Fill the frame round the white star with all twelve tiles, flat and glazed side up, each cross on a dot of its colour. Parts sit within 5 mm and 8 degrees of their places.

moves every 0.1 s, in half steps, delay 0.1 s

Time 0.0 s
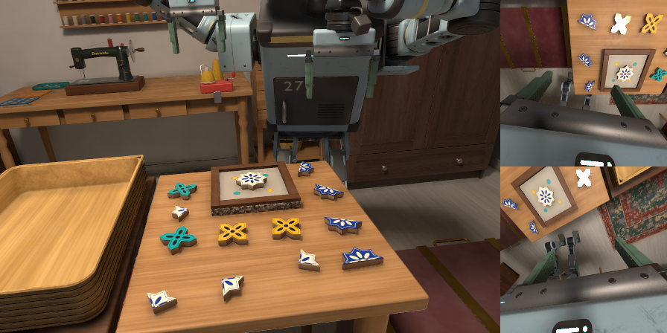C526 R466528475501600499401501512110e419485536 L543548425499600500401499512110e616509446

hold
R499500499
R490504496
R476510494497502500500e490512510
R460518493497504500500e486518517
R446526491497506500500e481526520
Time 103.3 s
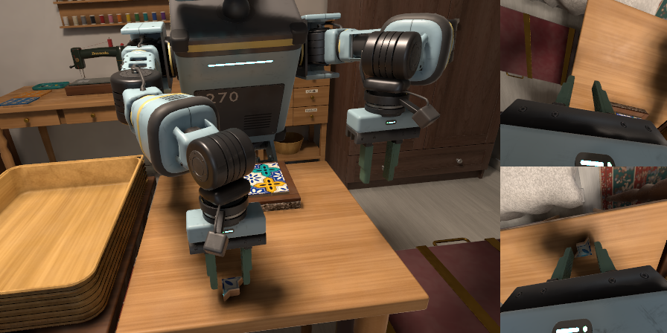C526 R487604353500600500401500483040e443541416 L554577388500600500401500484034e598526451

hold
hold
R500508500500504500500
R501516499
R501518499
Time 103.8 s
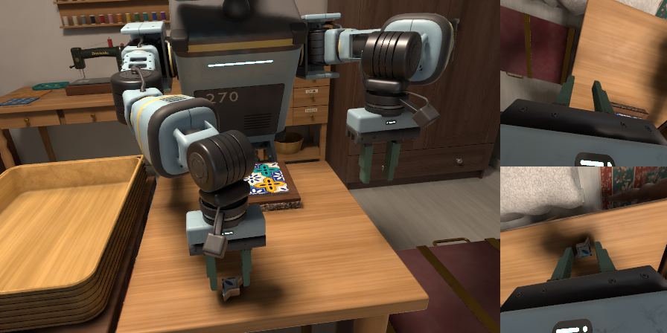C526 R486605353500600500401500485040e443541416 L554577388500600500401500484034e598526451

R501516501500502500500
R501510501
R500504500
hold
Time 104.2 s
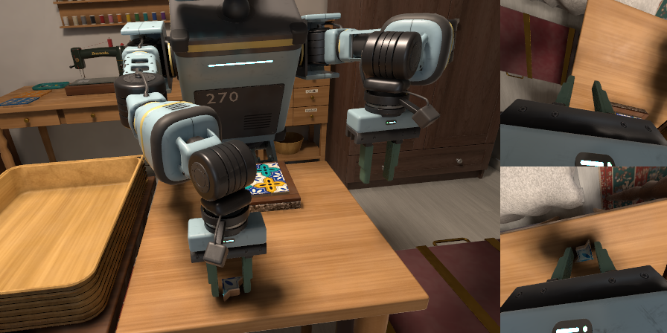C526 R487608353500600500401500486040e444543416 L554577388500600500401500484034e598526451

R500500500500500500475
hold
hold
hold
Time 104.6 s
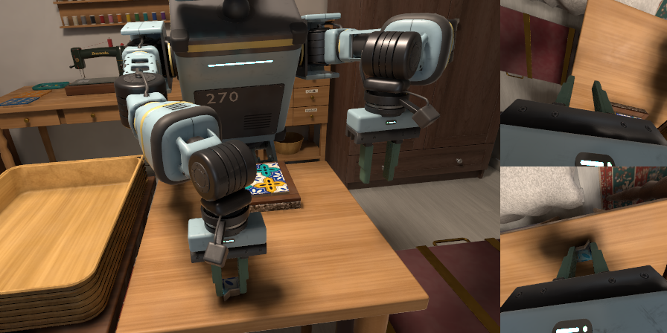C526 R487608353500600500401500486026e444543416 L554577388500600500401500484034e598526451

R500498500
R500486500
R500470500
R499452507
R498442520
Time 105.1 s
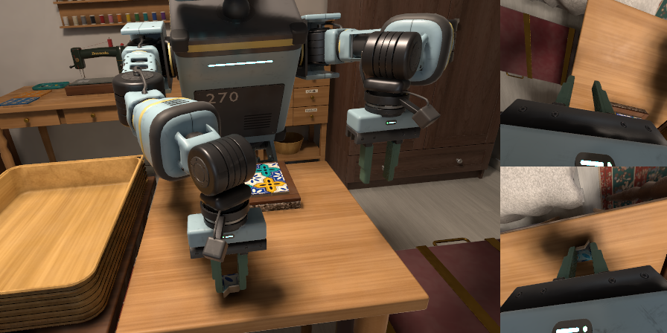C526 R487604353500600500401500486026e443542416 L554577388500600500401500484034e598526451

R494448538
R493462557
R491472574
R490484589
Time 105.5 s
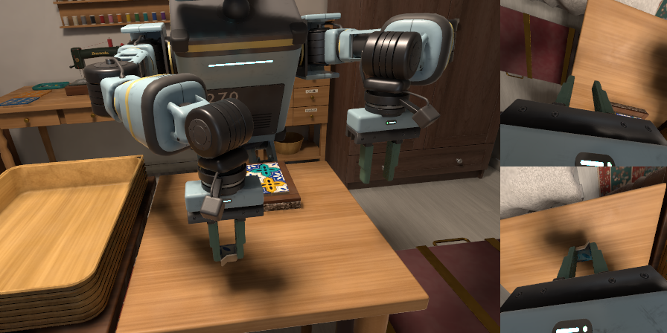C526 R486594360500600500401500486026e430536414 L554577388500600500401500484034e598526451

R491494601e425486504
R491500604500502500500
R489502605
R491502606
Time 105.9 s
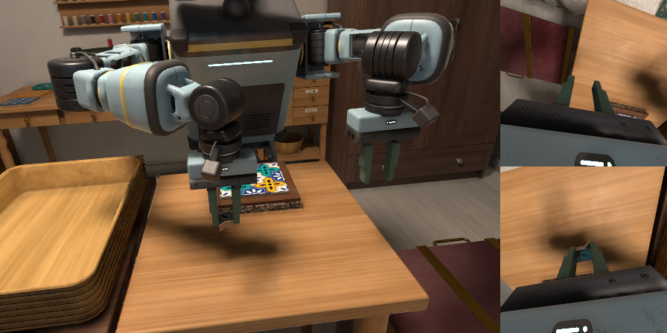C526 R484591381500600499401500486026e415533414 L554577388500600500401500484034e598526451

R491502604503502500500
R491502604
R491502606
R491502606
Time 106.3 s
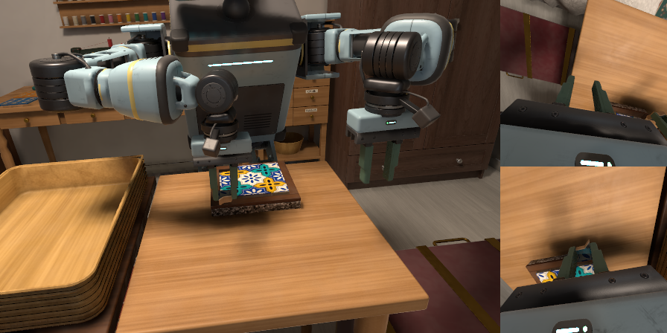C526 R482591403500600499401500488026e406533415 L554577388500600500401500484034e598526451

R491502606500502500500e493496502
R492502605e503494500
R492500602e506498497
R492502597503502500500e514502497
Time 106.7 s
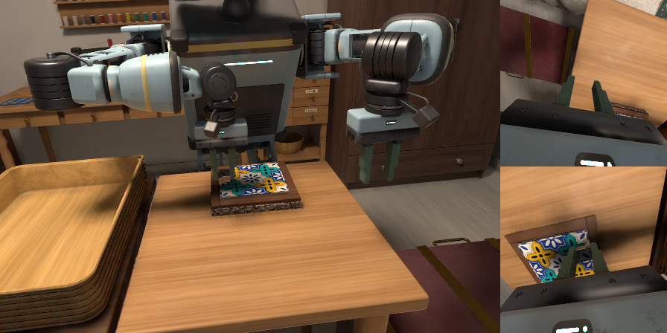C526 R480591426500600499401500488026e404533416 L554577388500600500401500484034e598526451

R492502588e523502496
R493502575e525502496
R495506558e523506496
R496510540e518506498
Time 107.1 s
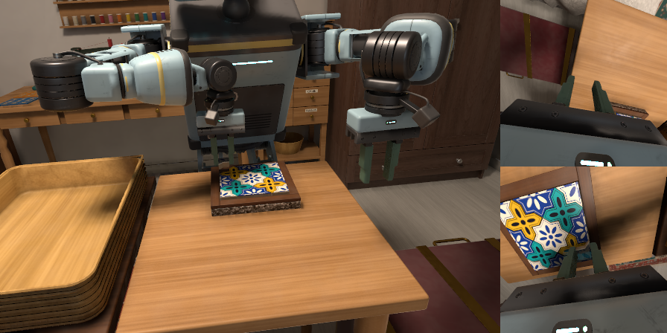C526 R479592445500600500401500489026e408533415 L554577388500600500401500484034e598527451

R498512526
R500512511
R500512503
R500510500
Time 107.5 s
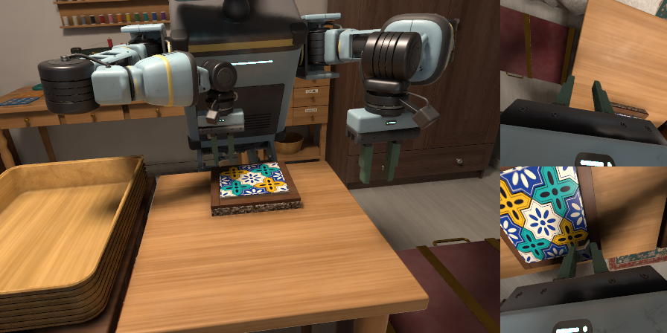C526 R478594451500600500401500489026e411534414 L554577388500600500401500484034e598527451

R501506499
R501502499
R500502500
hold
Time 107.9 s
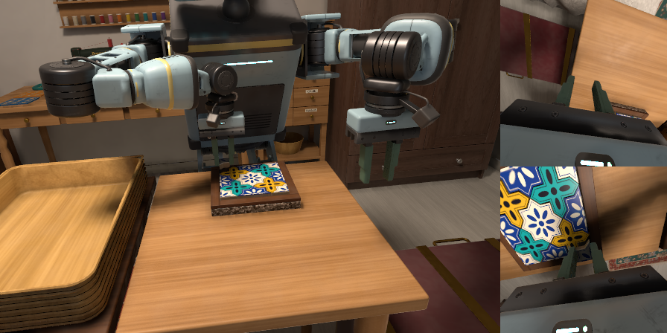C526 R478596451500600500401500489026e411535414 L554577388500600500401500484034e598526451

hold
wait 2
R499502499500502500500
R499506499500504500500
R497506500500504500500
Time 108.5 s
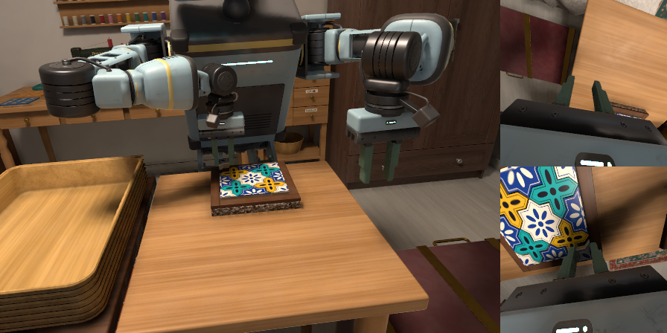C526 R478596451500600500400500490026e411536414 L554577388500600500401500484034e598526451

R497506500
R499508501500502500500
R500510500
R500510500
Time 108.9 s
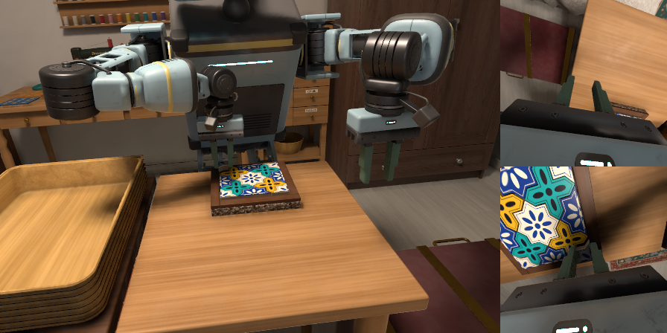C526 R478598451500600500400500492026e410537415 L554577388500600500401500484034e598526451

R500510500
R500512500
R500510500
hold
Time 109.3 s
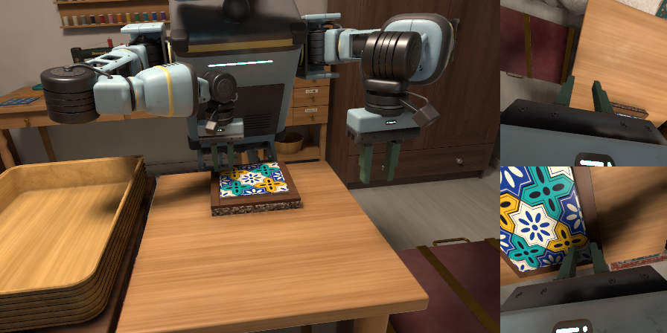C526 R478600451500600500400500492026e410538415 L554577388500600500401500484034e598526451

hold
R500500500500500500510
R500500500500500500508
hold
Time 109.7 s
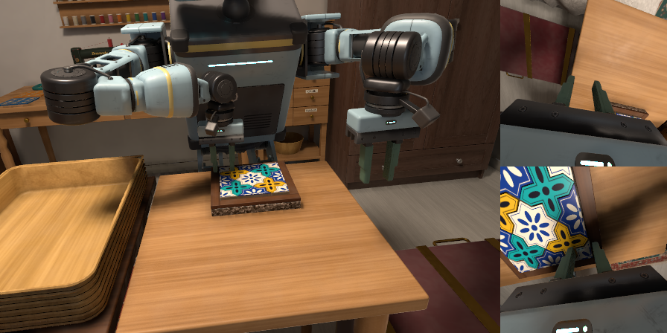C526 R478600451500600500400500492036e410539415 L554577388500600500401500484034e598526451

hold
hold
R500490500
R500476500500500500540
R500456497500498500540
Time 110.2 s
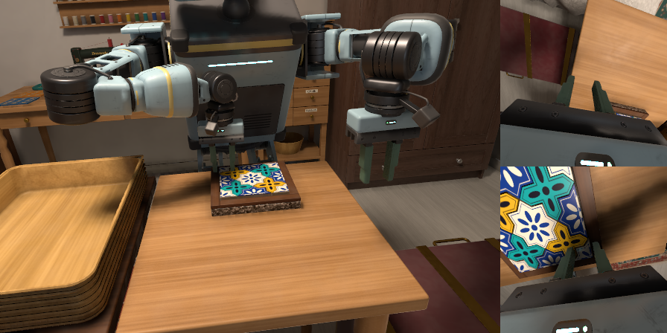C526 R478600451500600500400500492034e410538415 L554577388500600500401500484034e598527451

R497440492500498500540
R492426476500496500536
R487420461500494500500
R483424451500494500500e457454514
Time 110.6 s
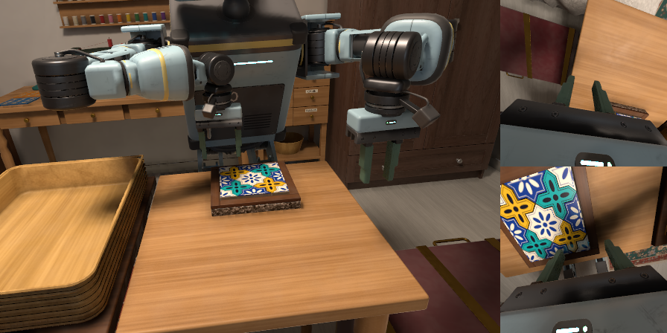C526 R477588449500600500400500490083e408531415 L554577388500600500401500484034e598526451

R480436446500494500500e457460517
R483448448501494501500
R486460457
R490472469499496501500
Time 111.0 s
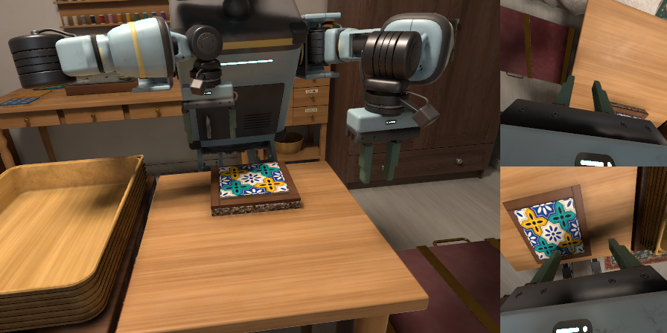C526 R473573438500600500401500486090e399523418 L554577388500600500401500484034e598526451

R492480479
R497488489500498500500
hold
hold
